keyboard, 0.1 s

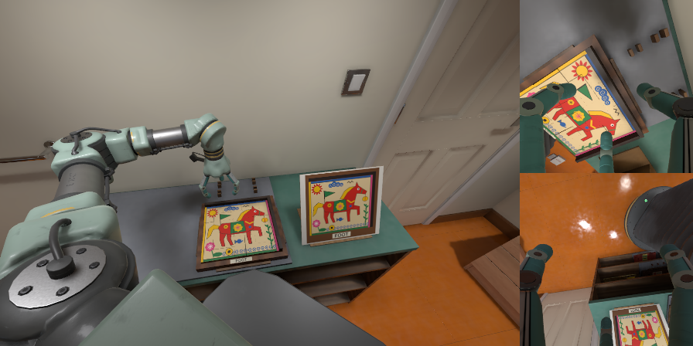R 452 319 -77, 0 100 0, -85 0 52, 142, tips 0 -82 147, 71 41 147, -71 41 147. L -142 509 475, 0 100 0, -14 0 99, 88, tips 0 52 147, 45 -26 147, -45 -26 147. Base. Camera 1417, 0 68 74, 100 0 0

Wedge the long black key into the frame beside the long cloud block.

L> a24 r6 s4
